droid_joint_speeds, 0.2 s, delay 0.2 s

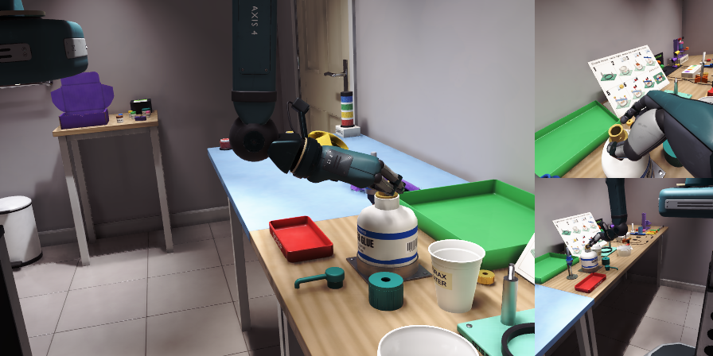R joints 11 73 111 -68 67, 609 -66 156, 70 43 -57, 53 -85 0, 25, tips 15 18 124, 15 74 126, 6 43 74. Torso joints 875. Base. Camera 266 -808 414, 19 94 -28, 97 -21 -7

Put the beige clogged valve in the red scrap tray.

[0.00, 0.00, 0.00, 0.00, 0.00, 0.84, 0.000, 0.012, 0.000, 0.000, -0.018, 0.000, 0.000, 0.000, 0.000, 0.000, 0.000, 0.000, 0.00]
